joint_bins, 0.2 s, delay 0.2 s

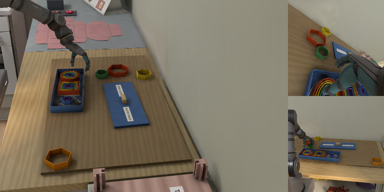R joints -6 18 12 108 -52 44 88, 519 51 937, -1 -2 -100, 79 -61 0, 67, tips 12 -1 105, 18 78 105, 4 78 105. Torso joints 516. Base. Camera 526 -1476 1661, 16 85 -50, 99 -17 3

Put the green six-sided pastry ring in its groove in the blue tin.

133 148 134 100 130 128 109 179 129 136 128 128 124 128 128 126 128 128 128 128 128
